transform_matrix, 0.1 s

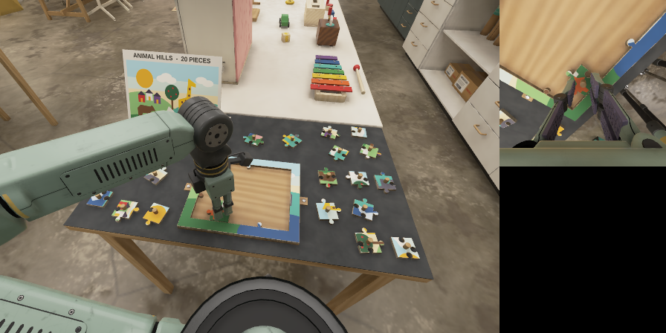R 515 127 46, 0 0 -100, -79 -62 0, 26. Base. Camera 233 12 529, 65 10 -75, 15 -99 0
matrix: 0.615 -0.788 0.003 0.515 -0.788 -0.615 0.004 0.127 -0.002 -0.005 -1.000 0.046; gripper: 0.026
base: 0.000 0.000 0.000

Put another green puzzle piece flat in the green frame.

matrix: 0.629 -0.778 0.003 0.530 -0.778 -0.629 0.004 0.125 -0.002 -0.005 -1.000 0.064
